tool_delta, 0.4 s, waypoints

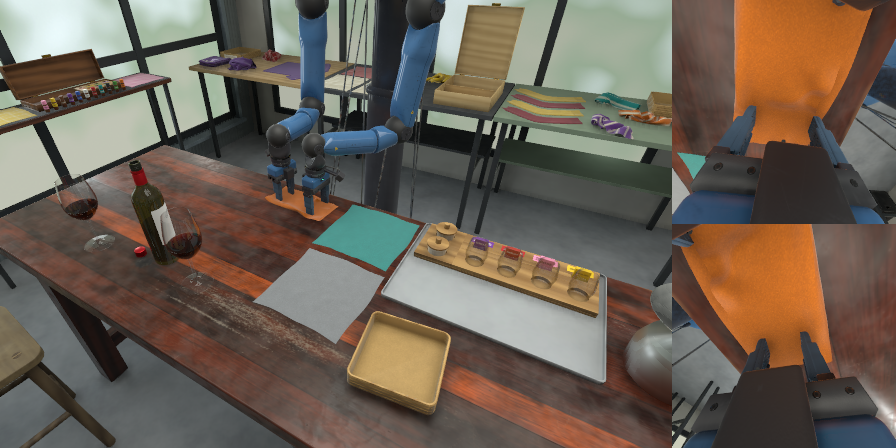R -195 710 1169, 1 100 1, -68 1 -73, 46. L -73 709 1090, 1 100 2, 56 -2 83, 77. Base. Camera 724, -1 59 81, 100 1 0

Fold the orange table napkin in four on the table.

R500500496500500500500 L500500488499500500499 B500500500
